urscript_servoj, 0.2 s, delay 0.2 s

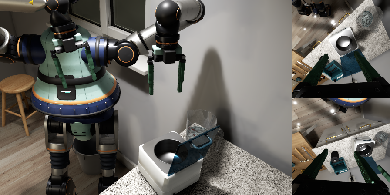R joints 140 4 -92 95 130 -76 69, 294 100 369, 17 21 -96, -38 92 13, 80. L joints 14 123 13 115 -54 94 -143, 309 368 354, 12 4 -99, -17 99 2, 80. Torso joints 392. Camera 977 285 771, -83 3 -56, 1 100 4
servoj([2.4454, 0.0706, -1.6062, 1.6633, 2.2726, -1.3211, 1.2072]) # right
rq_move(0) # right
servoj([0.2488, 2.1413, 0.2256, 2.0101, -0.9416, 1.6466, -2.4947]) # left
rq_move(0) # left
set_torso([0.392])

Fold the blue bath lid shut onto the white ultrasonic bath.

servoj([2.3568, 0.0328, -1.6848, 1.8369, 2.0116, -0.9901, 1.1675]) # right
servoj([0.1619, 2.1558, 0.2149, 1.9338, -1.0417, 1.5483, -2.4556]) # left
